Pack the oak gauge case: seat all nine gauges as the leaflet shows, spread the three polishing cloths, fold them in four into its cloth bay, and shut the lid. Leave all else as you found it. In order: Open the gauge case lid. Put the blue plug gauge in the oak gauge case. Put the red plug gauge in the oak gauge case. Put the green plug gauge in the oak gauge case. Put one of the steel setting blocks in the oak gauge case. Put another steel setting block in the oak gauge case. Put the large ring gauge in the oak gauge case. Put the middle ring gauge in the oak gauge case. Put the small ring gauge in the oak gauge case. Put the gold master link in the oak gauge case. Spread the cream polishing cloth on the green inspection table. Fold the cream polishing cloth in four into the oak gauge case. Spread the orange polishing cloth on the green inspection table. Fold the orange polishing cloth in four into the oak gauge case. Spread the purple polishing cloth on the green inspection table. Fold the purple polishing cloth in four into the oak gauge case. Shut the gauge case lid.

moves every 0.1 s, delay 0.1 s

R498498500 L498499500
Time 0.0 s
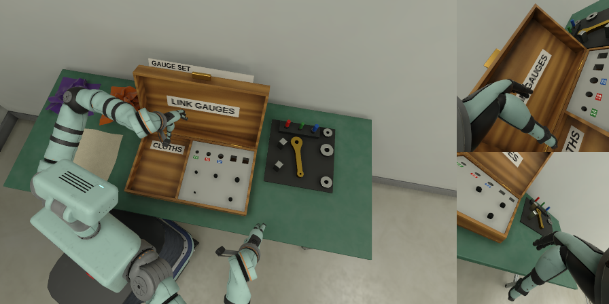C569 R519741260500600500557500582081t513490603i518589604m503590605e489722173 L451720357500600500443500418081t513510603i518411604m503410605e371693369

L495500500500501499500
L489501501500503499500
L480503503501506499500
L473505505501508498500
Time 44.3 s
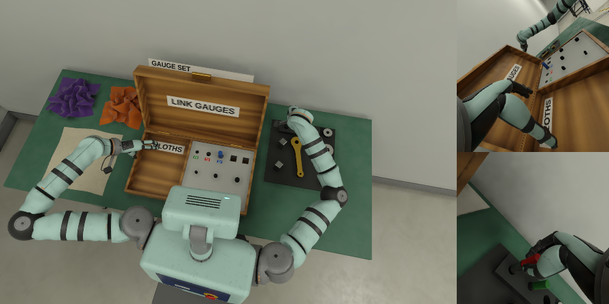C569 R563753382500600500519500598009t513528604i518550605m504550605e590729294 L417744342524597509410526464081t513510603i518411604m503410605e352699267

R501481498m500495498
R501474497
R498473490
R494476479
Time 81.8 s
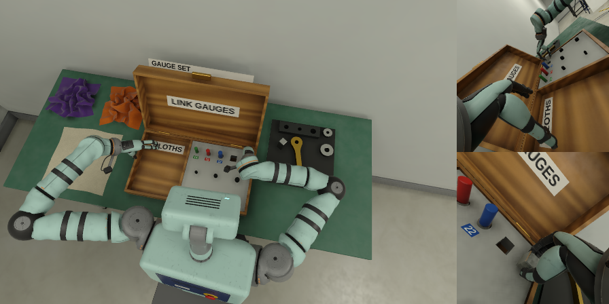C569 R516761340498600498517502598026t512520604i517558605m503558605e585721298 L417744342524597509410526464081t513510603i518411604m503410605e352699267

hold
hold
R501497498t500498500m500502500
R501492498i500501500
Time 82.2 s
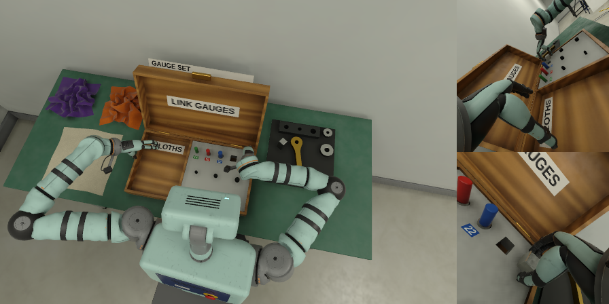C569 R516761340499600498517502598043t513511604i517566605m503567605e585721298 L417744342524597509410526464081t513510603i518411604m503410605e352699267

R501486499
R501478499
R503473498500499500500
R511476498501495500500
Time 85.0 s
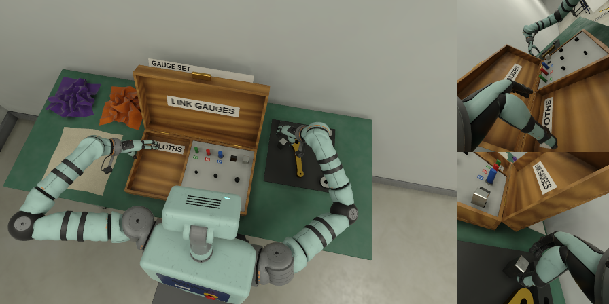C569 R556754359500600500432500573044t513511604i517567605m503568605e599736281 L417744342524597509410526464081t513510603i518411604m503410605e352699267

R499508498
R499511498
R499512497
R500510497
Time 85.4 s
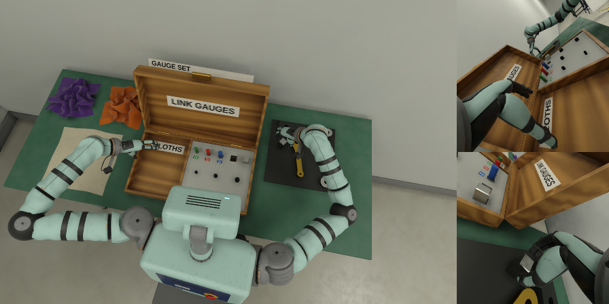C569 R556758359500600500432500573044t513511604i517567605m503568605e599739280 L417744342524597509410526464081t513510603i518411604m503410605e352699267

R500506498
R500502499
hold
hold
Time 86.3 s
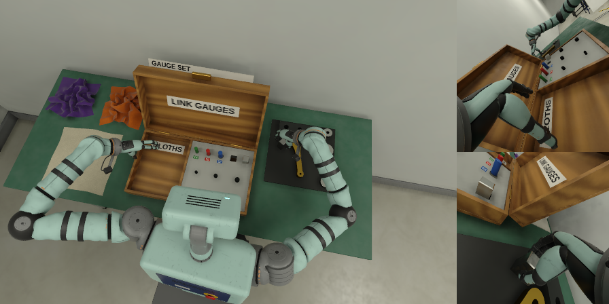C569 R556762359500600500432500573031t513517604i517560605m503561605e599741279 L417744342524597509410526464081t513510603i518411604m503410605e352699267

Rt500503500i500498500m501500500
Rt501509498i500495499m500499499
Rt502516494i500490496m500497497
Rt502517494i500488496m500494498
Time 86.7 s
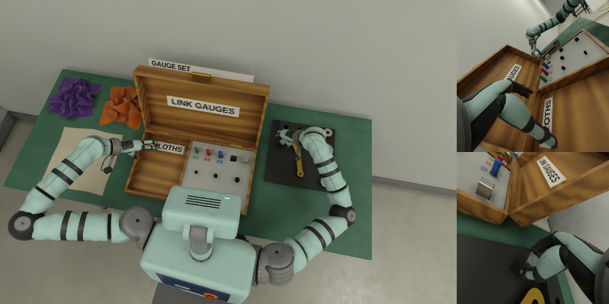C569 R556762359500600500432500573022t513523604i517557605m503558605e599741279 L417744342524597509410526464081t513510603i518411604m503410605e352699267

Rt502519493i500485495m500491497
Rt501518494
hold
Rm501492498
hold
R500497499
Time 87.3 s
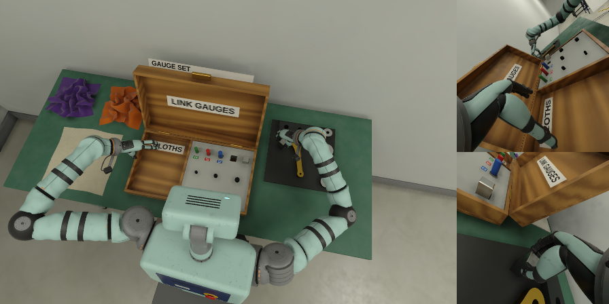C569 R556762359500600500432500573020t513523604i518555605m503556605e599741279 L417744342524597509410526464081t513510603i518411604m503410605e352699267

R500494499
R500489498
R500485498
R500482498
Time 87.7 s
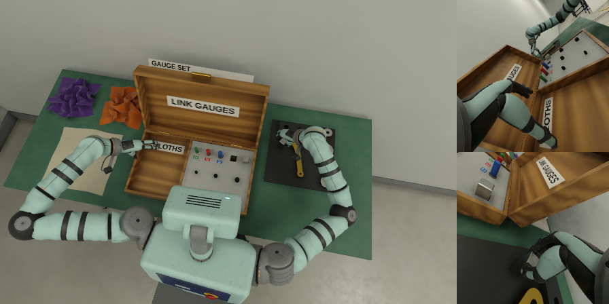C569 R556760359500600500432500573020t513523604i518555605m504556605e600740279 L417744342524597509410526464081t513510603i518411604m503410605e352699267

R500482498500501500500
R500479497500503500500
R500474496500504500500t502520493i499487496
R497473491501506500500e502488499
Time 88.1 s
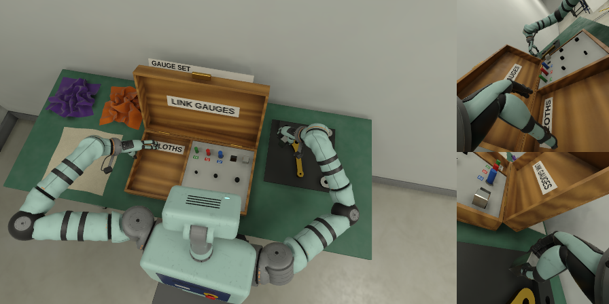C569 R556753358500600499434500575020t513523604i518555605m504556605e600735280 L417744342524597509410526464081t513510603i518411604m503410605e352699267

R493476483501509500500
R490481476500512500500
R487487470500514500500
R486491468500515500500
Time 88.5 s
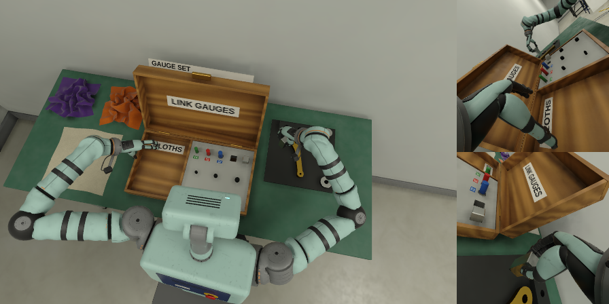C569 R553743352500600500444500583020t513523604i518555605m504556605e603729276 L417744342524597509410526464081t513510603i518411604m503410605e352699267

R486492468499515501500
R481493473499514501500
R473495483499514500500
R466496493500515500500
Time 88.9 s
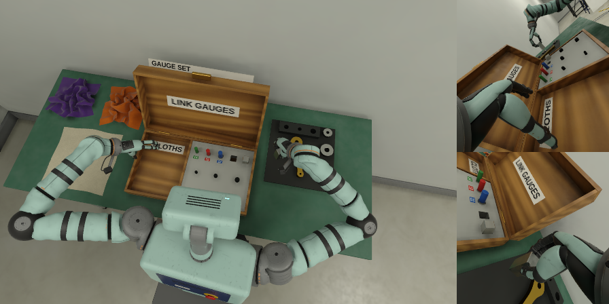C569 R546741339500600500465500594020t513523604i518555605m504556605e606721270 L417744341524597509410526464081t513510603i518411604m503410605e352699267

R461497501500515501500t503519494
R458497504500515501500
R456497504500515500500e468485542
R456497504500515500500
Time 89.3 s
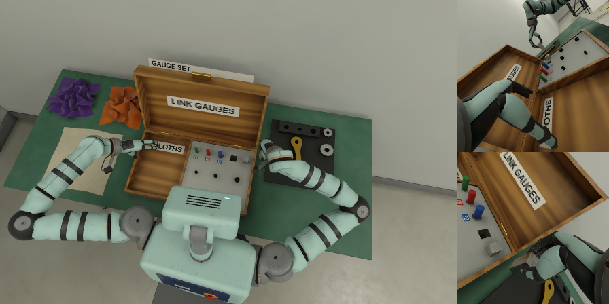C569 R530740338500600500487500599020t514523604i518555605m504556605e598715283 L417744342524597509410525464081t513510603i518411604m503410605e352699267

R457497504500515500500
R460502504500514501500
R464508504501512501500
R474513503501509501500
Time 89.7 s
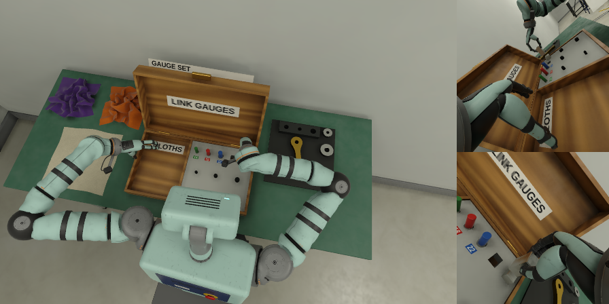C569 R511741341501600499509501600020t514523604i518555605m504556605e581705299 L417744342524597509410526464081t513510603i518411604m503410605e352699267

R487517501
R496515499500501501500
R501509498
R501504498
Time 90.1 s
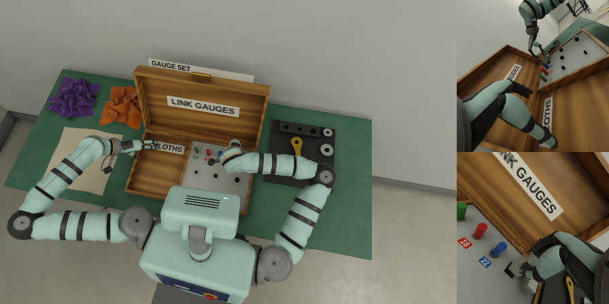C569 R503749342500600500518500598020t514523604i518555605m504555605e573706304 L417744342524597509410526464081t513510603i518411604m503410605e352699267

hold
hold
hold
hold
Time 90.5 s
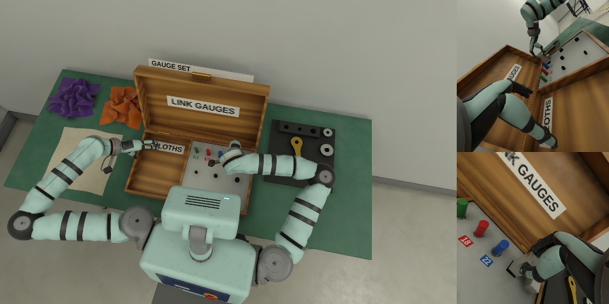C569 R503750342500600500518500598020t514523604i518555605m504555605e573707304 L417744342524597509410526464081t513510603i518411604m503410605e352699267

R501498499500500499500
Re498503502
R500499499500500499500
R499500499499500499500
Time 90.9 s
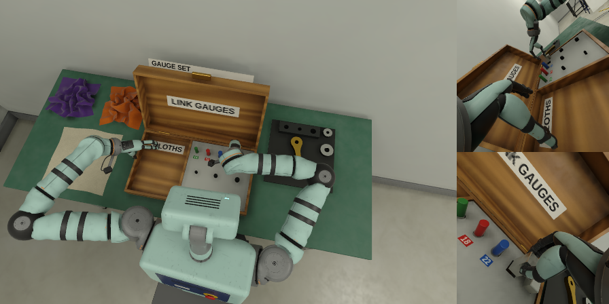C569 R503750342501600499518500598020t514523604i518555605m504555605e573707305 L417744342524597509410526464081t513510603i518411604m503410605e352699267

R499502499499499499500
R500504498499499499500t500520493
R501504498500500499500
R501502499
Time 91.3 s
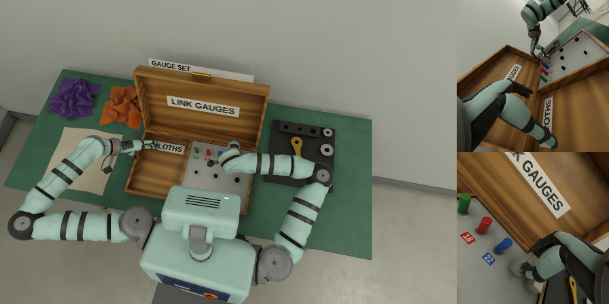C569 R503753342503600498517502599020t514523604i518555605m504556605e572708305 L417744342524597509410526464081t513510603i518411604m503410605e352699267

R500500499
R500499498
hold
R501498499
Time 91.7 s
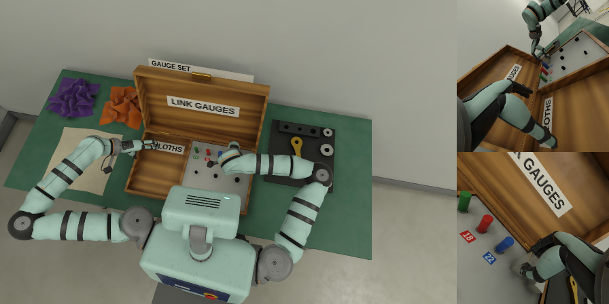C569 R503754342503600498517501599020t513523604i518555605m504556605e571709306 L417744342524597509410526464081t513510603i518411604m503410605e352699267

hold
hold
R500499498
R500500498
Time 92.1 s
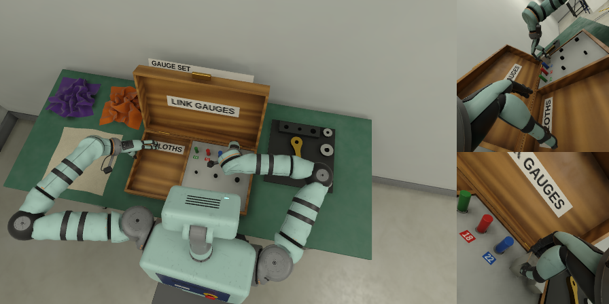C569 R503754342503600498517501599020t513523604i518555605m504556605e571709306 L417744342524597509410526464081t513510603i518411604m503410605e352699267

R500501499
R501503499
R501505498
R501506498
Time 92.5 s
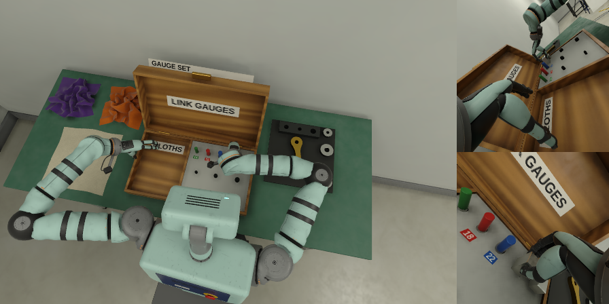C569 R503756342503600498517501599020t513523604i518555605m504556605e571710306 L417744342524597509410526464081t513510603i518411604m503410605e352699267

R501507498
R500506499
R500505499
R501503498
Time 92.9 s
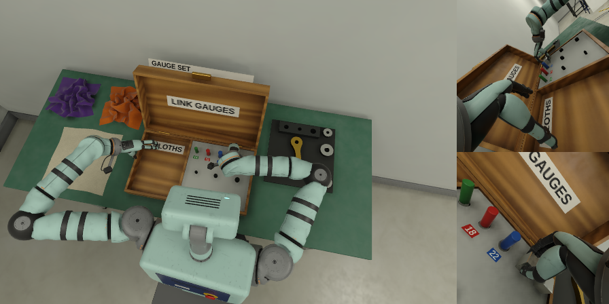C569 R503760342503600498517501599020t513523604i518555605m504556605e571713306 L417744342524597509410526464081t513510603i518411604m503410605e352699267

R501501498
hold
hold
R500499499t502515496i499490497m500494498
Rt501505499i500497499m500498499
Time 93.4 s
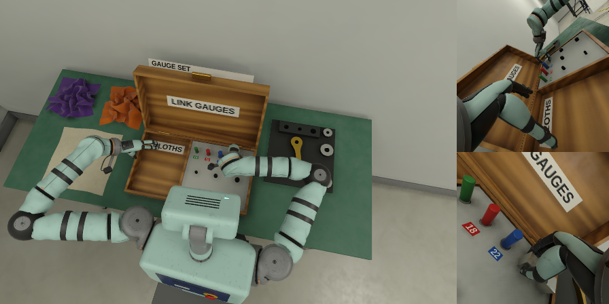C569 R503761342503600498517501599020t513523604i518555605m504556605e572714306 L417744342524597509410526464081t513510603i518411604m503410605e352699267

Rt500499500i500501500m500501500
Rt500499500i500501500
Rt500498500i500502500m500502500
Rt500498500i500502500m500503500
R501498498t500495500i500506500m500506500
Rt500491500i500510500m500510500
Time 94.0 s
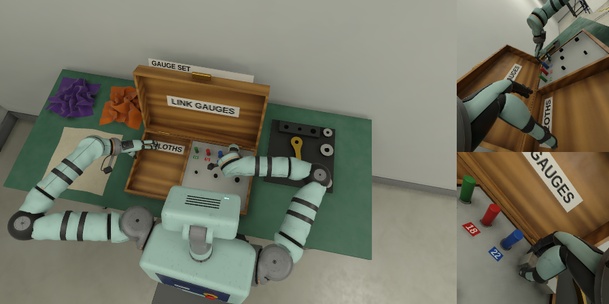C569 R503761342503600498517501599025t513520604i518558605m504558605e571714307 L417744342524597509410526464081t513510603i518411604m503410605e352699267

Rm500508500
hold
R501498499t500499500i500501500m500501500
R501492499t500494500i500505500m500505500
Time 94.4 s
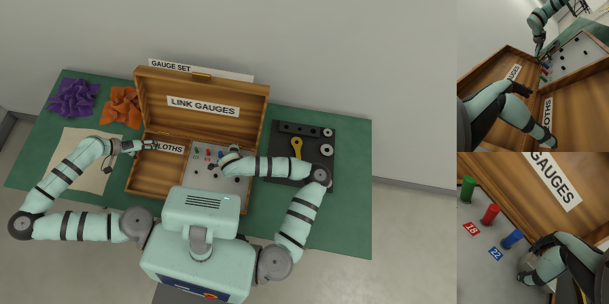C569 R503761342503600498517501599043t513512604i518567605m504567605e572714306 L417744342524597509410526464081t513510603i518411604m503410605e352699267

R500485499t500489500i500510500m500510500
R501478499t500484500i500515500m500515500e501490498
R504473498t500486500m500513500e502488496
R514476496i500508500
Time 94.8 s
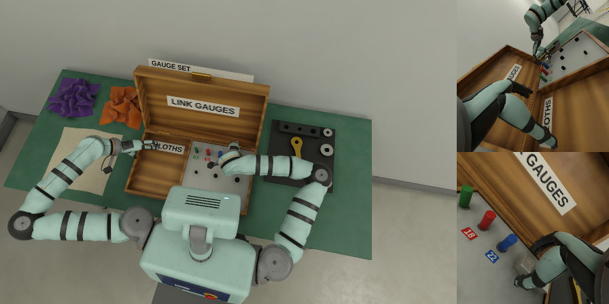C569 R503755342503600498517501599062t513503605i518577605m504576606e572710306 L417744342524597509410526464081t513510603i518411604m503410605e352699267

R525482495
R536490493500500501500
R543496493500501501500
R545499493e535512472
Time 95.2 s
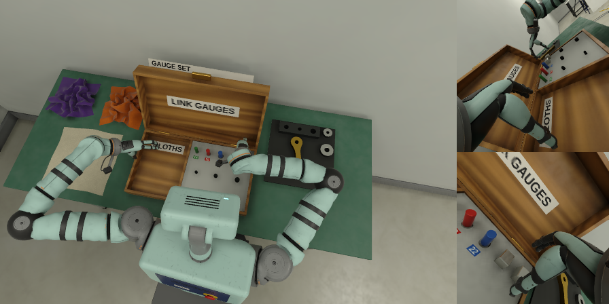C569 R513748341502600499517501599079t513494604i518585605m504584605e581707299 L417744342524597509410526464081t513510603i518411604m503410605e352699267

R544499492500501500500
R544499492501501500500
R544498492
R544498492500500501500
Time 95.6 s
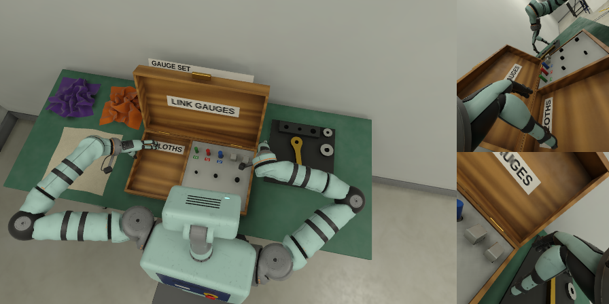C569 R532748338501600500518500598079t513494604i518585605m504584605e596711284 L417744342524597509410526464081t513510603i518411604m503410605e352699267

R545499493
R544501497500501500500
R543502502
R543503509
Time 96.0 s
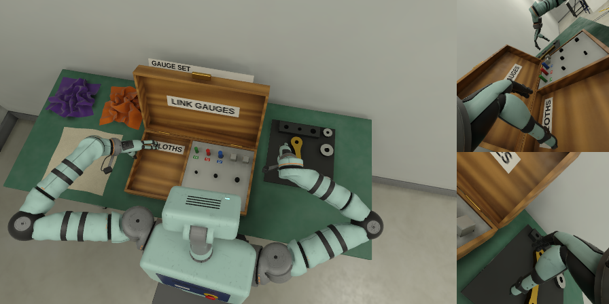C569 R552748336500600500519500598079t513494604i518585605m504584605e606713266 L417744341524597509410526464081t513510603i518411604m503410605e352699267

R542505513
R541506514
R541505514501500500500
R541505514
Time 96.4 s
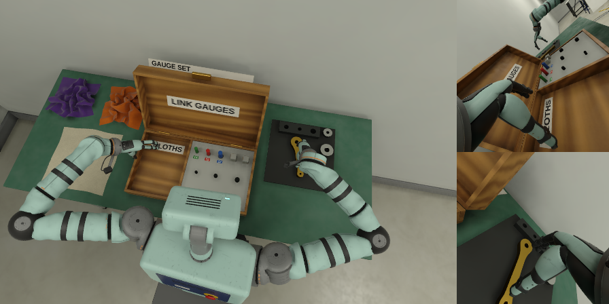C569 R571751341500600499519501598079t513494604i518585605m504584605e609715257 L417744342524597509410526464081t513510603i518411604m503410605e352699267

R541506514
R541506514
R541506514
R539506514
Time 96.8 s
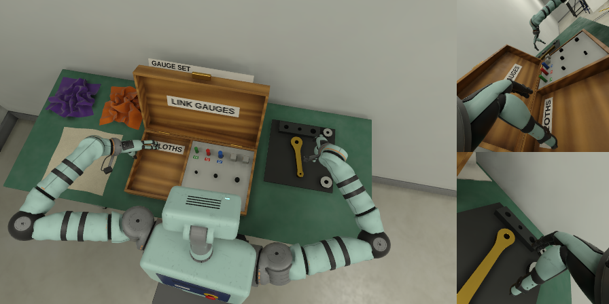C569 R589754348500600499519501598079t513494604i518585605m504584605e610717255 L417744342524597509410526464081t513510603i518411604m503410605e352699267

R536508513
R525510509
R513512504
R505509501
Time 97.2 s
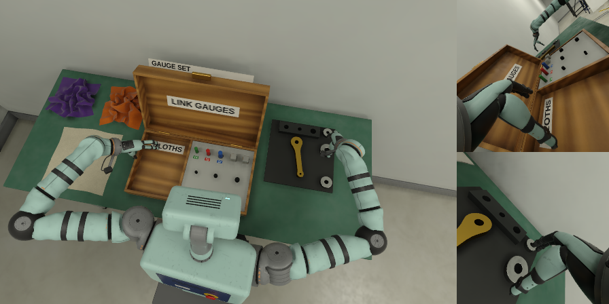C569 R604758353499600500519501598079t513494604i518585605m504584605e610721257 L417744342524597509410526464081t513510603i518411604m503410605e352699267

R500506500
hold
R499500499
hold
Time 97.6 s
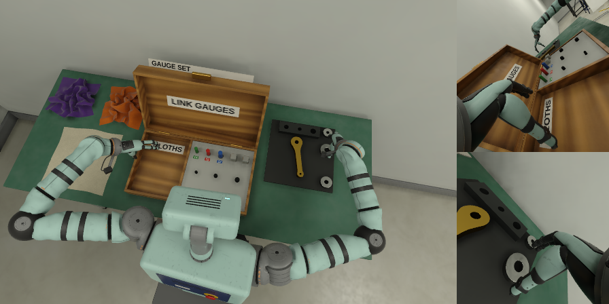C569 R606761354500600500519500598079t513494604i518585605m504584605e610722257 L417744342524597509410526464081t513510603i518411604m503410605e352699267

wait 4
R499498499
hold
hold
R500502499
R499506500
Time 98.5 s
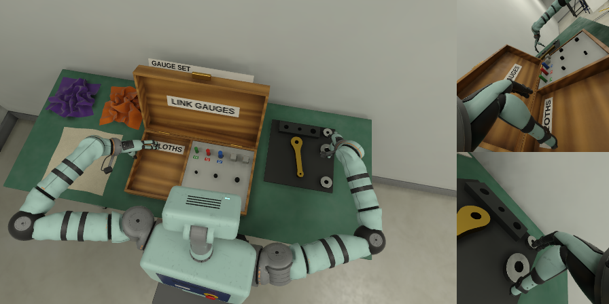C569 R605762354500600500519500598079t513494604i518585605m504584605e610722257 L417744342524597509410526464081t513510603i518411604m503410605e352699267

R499511500
R500514499
R500513499
R499511499
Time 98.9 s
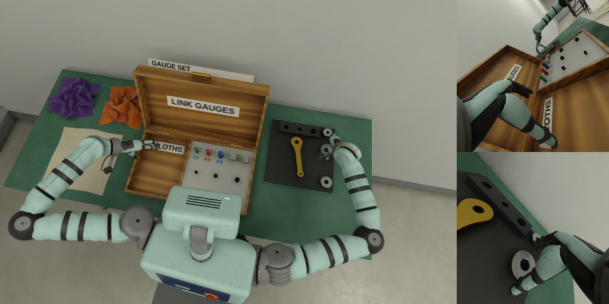C569 R605767354500600500519500598079t513494604i518585605m504584605e610724258 L417744342524597509410526464081t513510603i518411604m503410605e352699267

R499508499
R500504499
R500501499
hold
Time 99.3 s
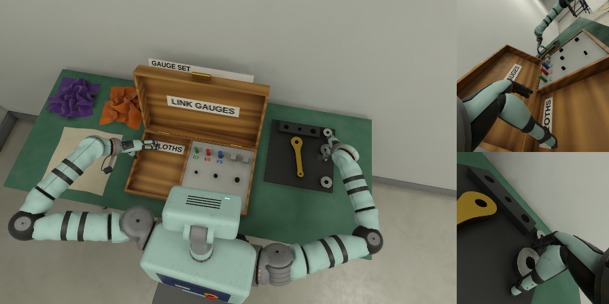C569 R605771354500600500519500598079t513494604i518585605m504584605e610726258 L417744342524597509410526464081t513510603i518411604m503410605e352699267

hold
Rt500503500i500497500m500498500
Rt500508500i500492500m500492500
Rt500512500i500488500m500489500
Rt500511500i500489500m500488500
Rt500504500i500501500m500498500
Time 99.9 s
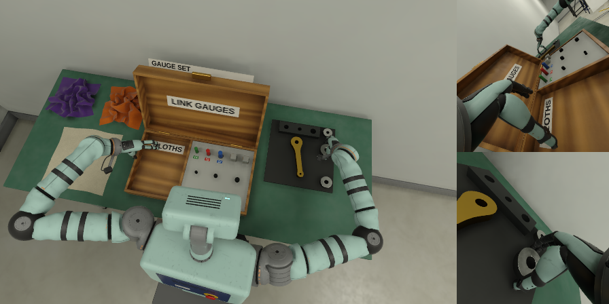C569 R605771354500600500519500598060t513503605i518575606m504576605e610726258 L417744342524597509410526464081t513510603i518411604m503410605e352699267

Rt500506500i500496500m500498500
Rt500515499i499491499m500496499
Rt501526497i499482499m500492499
Rt501525496i499484498m500492499
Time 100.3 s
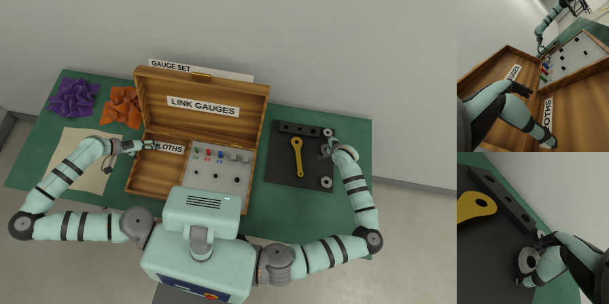C569 R605771354500600500519500598051t513508605i518571605m504572605e610726258 L417744342524597509410526464081t513510603i518411604m503410605e352699267

Rt502527494i500481497m500489498
hold
Rt502525495i499482497m500490498
Rt501522496i499485498m500492499
Rt501518498i499488499m500494500
Rt501513499i500491499m500495500
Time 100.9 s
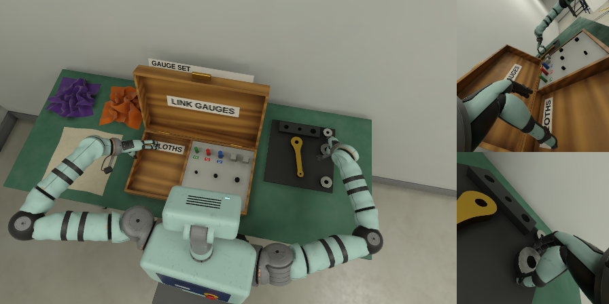C569 R605771354500600500519500598050t513508604i518570605m503571605e610726258 L417744342524597509410526464081t513510603i518411604m503410605e352699267

Rt501514499
Rt501523496i499485498m501492498
Rt502528494i499482497m501491498
Rt502530494i499481497m500489498
hold
Ri499480497m500489498
hold
R500497499
R500495499
R500492499
R499487498
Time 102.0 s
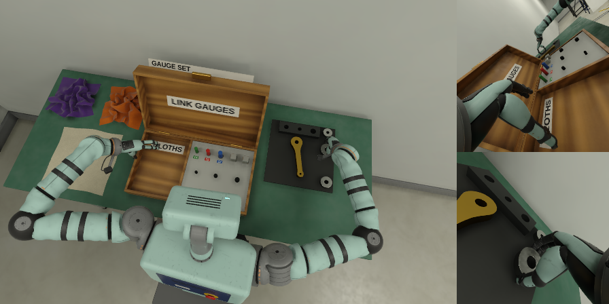C569 R605771354500600500519500598049t513508605i518569605m503570605e610726258 L417744342524597509410526464081t513510603i518411604m503410605e352699267

R499483498
R498481497
R496481496
R492479494
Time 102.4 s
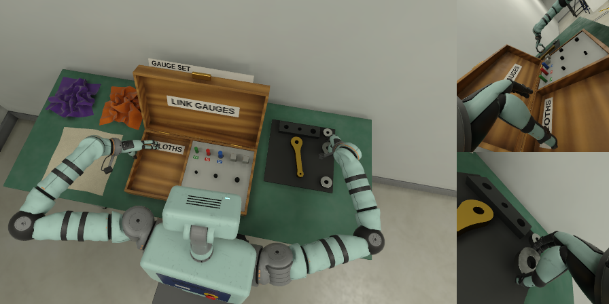C569 R605765354500600500519500598049t513508605i518569605m503570605e610724257 L417744342524597509410526464081t513510603i518411604m503410605e352699267

R488477491
R477481487
R467487483
R462490481
